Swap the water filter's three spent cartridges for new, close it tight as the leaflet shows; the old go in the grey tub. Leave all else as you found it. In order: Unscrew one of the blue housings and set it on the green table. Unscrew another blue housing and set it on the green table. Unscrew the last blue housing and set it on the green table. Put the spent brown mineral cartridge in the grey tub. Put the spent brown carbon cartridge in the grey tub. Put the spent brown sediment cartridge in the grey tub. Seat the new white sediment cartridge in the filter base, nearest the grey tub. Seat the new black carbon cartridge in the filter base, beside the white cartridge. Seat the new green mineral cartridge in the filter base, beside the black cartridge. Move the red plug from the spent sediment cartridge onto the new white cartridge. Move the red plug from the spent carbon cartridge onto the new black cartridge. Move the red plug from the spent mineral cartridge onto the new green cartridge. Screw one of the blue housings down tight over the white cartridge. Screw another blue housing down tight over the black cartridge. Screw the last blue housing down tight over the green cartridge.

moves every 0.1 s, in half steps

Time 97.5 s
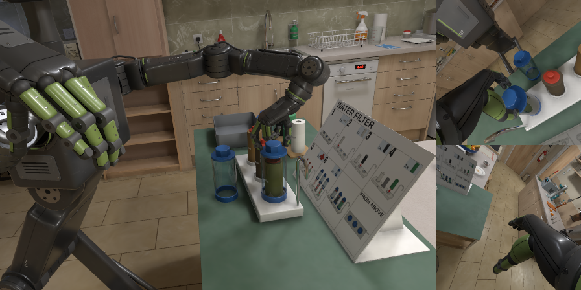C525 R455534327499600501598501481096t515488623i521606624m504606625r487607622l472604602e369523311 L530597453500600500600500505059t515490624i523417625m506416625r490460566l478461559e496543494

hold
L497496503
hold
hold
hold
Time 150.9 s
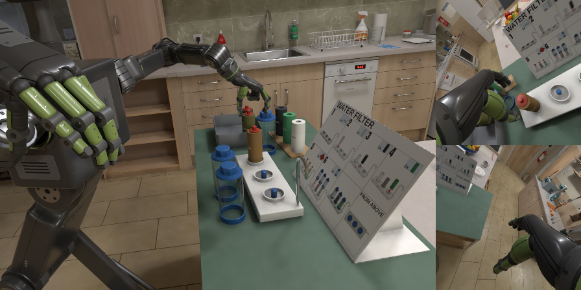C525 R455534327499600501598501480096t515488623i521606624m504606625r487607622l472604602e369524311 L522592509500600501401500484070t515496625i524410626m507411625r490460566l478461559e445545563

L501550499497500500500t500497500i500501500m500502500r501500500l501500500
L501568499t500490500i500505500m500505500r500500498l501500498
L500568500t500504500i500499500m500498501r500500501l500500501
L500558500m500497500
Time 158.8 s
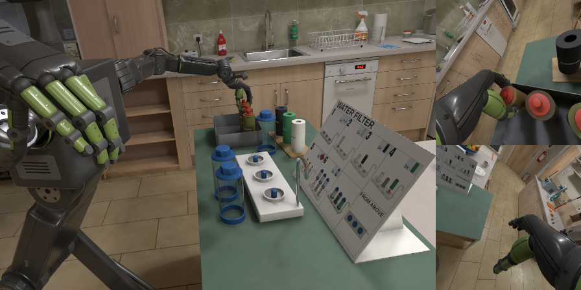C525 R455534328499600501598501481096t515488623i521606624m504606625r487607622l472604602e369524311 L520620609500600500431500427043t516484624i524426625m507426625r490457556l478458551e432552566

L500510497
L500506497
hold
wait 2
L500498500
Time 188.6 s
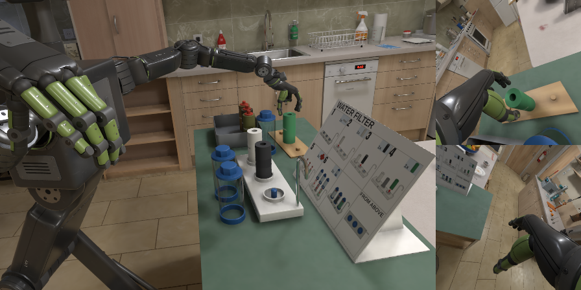C525 R455534328499600501598501480096t515488623i521606624m504606625r487607622l472604602e369524311 L563614561500600500409500459067t515494625i524412625m506412625r490460566l478460560e466545551

L499540499
L499528499
L497512500
L497502500
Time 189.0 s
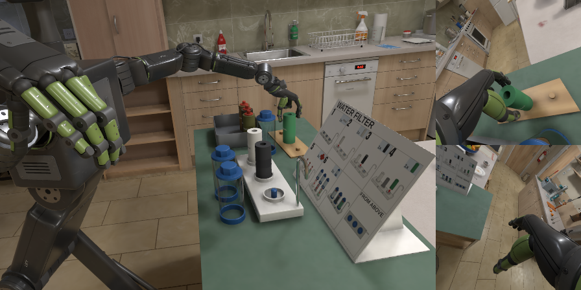C525 R455534328499600501598501481096t515488623i521606624m504606625r487607622l472604602e369524311 L563620561500600500409500459068t515494625i524412625m506412625r490460566l478461560e467548550

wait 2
Lt500496500i500505500m500505500
L499496499500498500500
Lt500496500i500505500m500505500
Lt500496500i500505500m500505500
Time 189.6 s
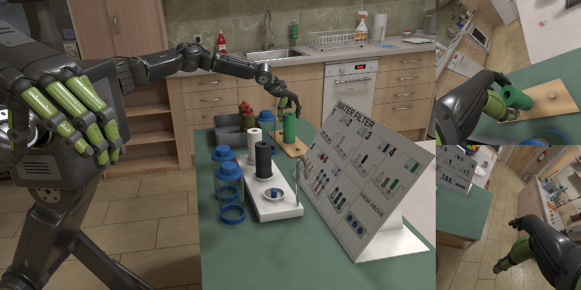C525 R455534328499600501598501481096t515488623i521606624m504606625r487607622l472604602e369524311 L563620561500600500409500458060t515491625i524417625m506416625r490460566l478461560e467548550

Lt500496500i500505500m500505500
Lt500496500i500505500m500505500
Lt500496500i500505500m500505500
L499498501500498500500t500496500i500505500m500505500
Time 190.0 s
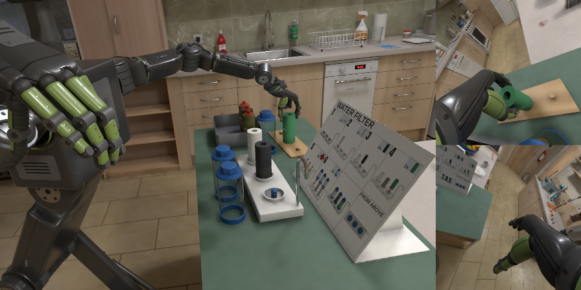C525 R455534328499600501598501480096t515488623i521606624m504606625r487607622l472604602e369524311 L563620561500600500409500458050t515487625i524422626m506422625r490460566l478461560e467548550

Lt500496500i500505500m500505500
Lt500500499i500501500m500501500
Lt501489498i499505499m500505498r500500498l501500499
Lt501477496i499510498m500509497r500500497l501500497
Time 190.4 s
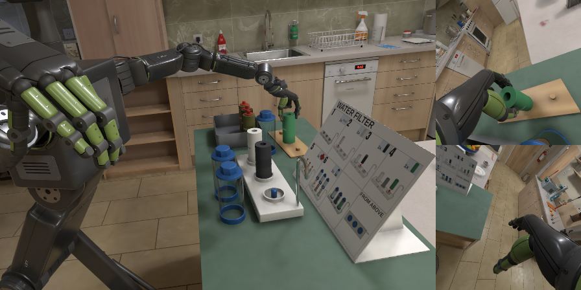C525 R455534328499600501598501480096t515488623i521606624m504606625r487607622l472604602e369524311 L563620561500600500409500457046t515485624i524425625m506424625r490460565l479461559e467548550

L499496499t502470494i499514497m499513496
Lr500500497
L499496499t502471493i498516497m500515496r500500497l501500498
Ll501500498
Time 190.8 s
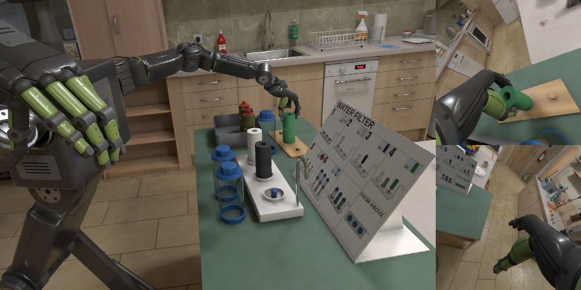C525 R455534328499600501598501481096t515488623i521606624m504606625r487607622l472604602e369524311 L563620561500600500409500458044t515484624i524426625m506425625r490460562l479461556e467548550

L497494500r500500497l500500498
L497482500r500500497l500500498
L497466500
L499444499r500499497l500499498
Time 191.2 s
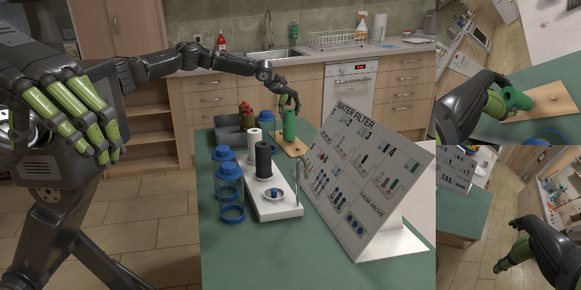C525 R455534328499600501598501481096t515488623i521606624m504606625r487607622l472604602e369524311 L563615561500600500409500458044t515484624i524426626m507425625r491460559l479460554e467547551

L496426499
L496400499
L497382500r499499499l500499498e492462503
L499376499e497460497
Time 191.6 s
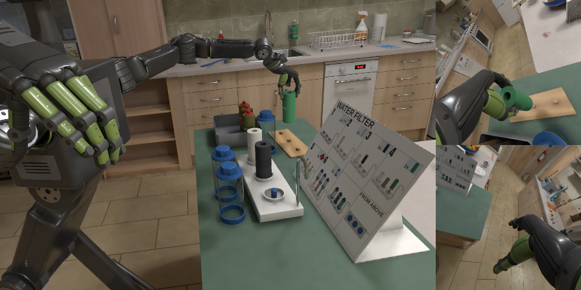C525 R455534328499600501598501481096t515488623i521606624m504606625r487607622l472604602e369524311 L563596561501600500410500457044t515484624i524426626m507425625r490459557l479459552e464541552

L496378493e497460494
L486394466501506501500r500498499
L477416435500514500500
L469454407500518500500
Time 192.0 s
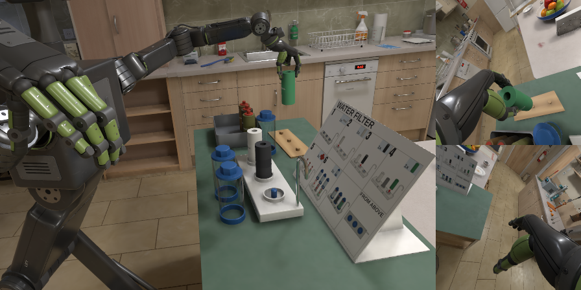C525 R455534328499600501598501481096t515488623i521606624m504606625r487607622l472604602e369524311 L560573551501600500407501463044t515484624i524426626m507425625r490457556l478459551e462534553

L464484388500522500500
L461496383500522500500
L463498381499522501500e496494501
L461498383499524501500e500488497
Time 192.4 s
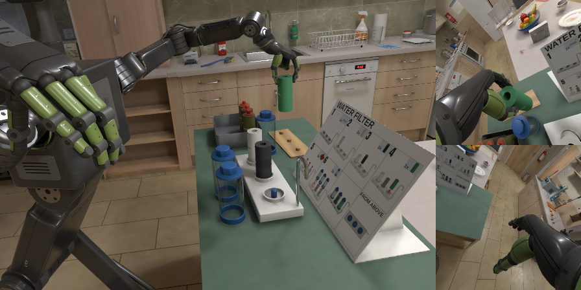C525 R455534328499600501598501480096t515488623i521606624m504606625r487607622l472604602e369524311 L553572529501600500403501477044t515484624i524426626m507425625r490457556l478459551e459534554

L461498380499524501500e508486491
L461500383499524501500e517488486
L463498381500524500500e523486480
L463498384500522500500e524480476
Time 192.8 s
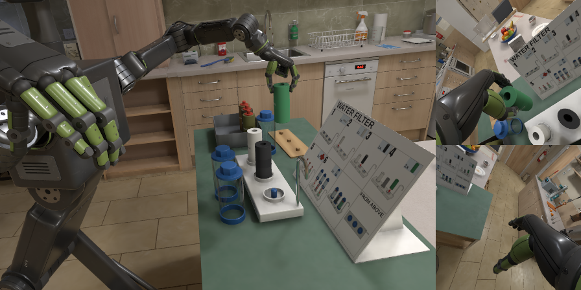C525 R455534328499600501598501481096t515488623i521606624m504606625r487607622l472604602e369524311 L544572500501600501400501497044t515484624i524426626m507425625r490457556l478459551e462531552

L463498384499522501500
L461498386499524501500
L460498384500524500500
L463498384500522500500e538472453
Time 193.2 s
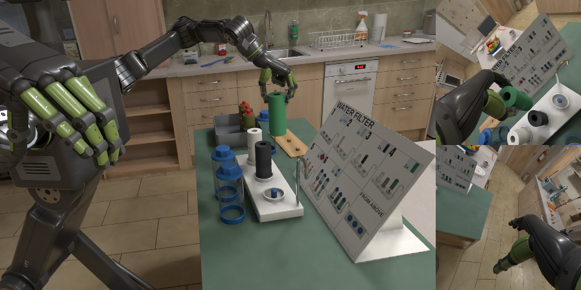C525 R455534327499600501598501481096t515488623i521606624m504606625r487607622l472604602e369524311 L536572474500600501401500515044t515484624i524426626m507425625r490457556l478459551e469526544

L463502387499522501500e539472446
L467522400499520501500e538486450
L471548418500518500500e535502456
L483572452e528520474
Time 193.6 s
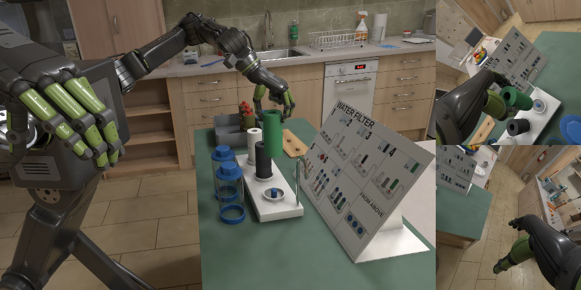C525 R455534327499600501598501481096t515488623i521606624m504606625r487607622l472604602e369524311 L530580453500600501404500529044t515484624i524426626m507425625r490457556l478459551e478523533

L493588482497504500500e523534486
L497592497e518538493
L499588504e516540496
L499566504e511532497
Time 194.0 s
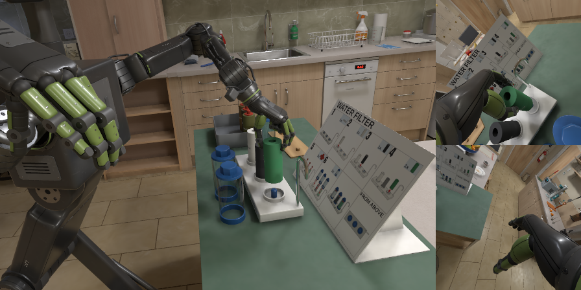C525 R455534327499600501598501480096t515488623i521606624m504606625r487607622l472604602e369524311 L530598452500600500404500529044t515484624i524426626m507425625r490457556l478459551e482531531

L499540501
L499516501
hold
hold
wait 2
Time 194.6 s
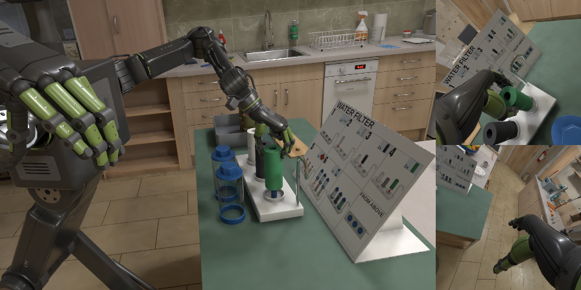C525 R455534327499600501598501481096t515488623i521606624m504606625r487607622l472604602e369524311 L530604452500600500404500529044t515484624i524426626m507425625r490457556l478459551e483534530

hold
L499496504
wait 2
L497498503
hold
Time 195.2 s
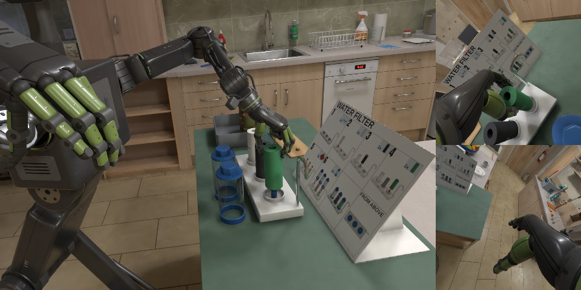C525 R455534327499600501598501481096t515488623i521606624m504606625r487607622l472604602e369524311 L530603452500600500404500529044t515484624i524426626m507425625r490457556l478459551e483533531

hold
L499500501
L499504501
L497506500
